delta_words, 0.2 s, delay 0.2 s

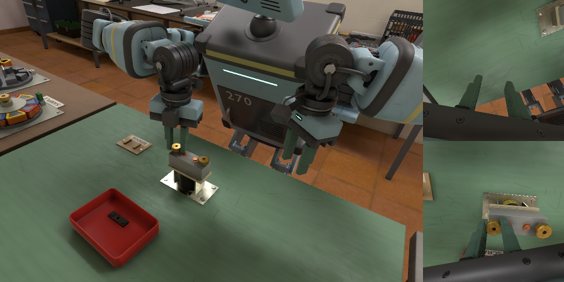R -62 393 539, 0 100 -1, 96 0 -27, 24. L 190 339 430, -2 100 0, -37 -1 93, 39. Base. Camera 502, 3 57 82, 100 -6 0

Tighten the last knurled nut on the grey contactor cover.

R near 2 ccw 18 close 24 L right 0 tipaway 0 B500500500
